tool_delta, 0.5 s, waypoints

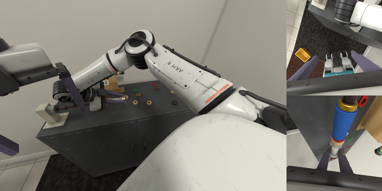R -117 368 401, 61 61 50, -19 -50 84, 29. L -214 206 129, 0 100 0, 71 0 70, 128. Head -44 40. Camera 455, 0 65 76, 100 0 0

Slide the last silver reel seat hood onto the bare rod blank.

R506500494500500500518 L500500500 E500500
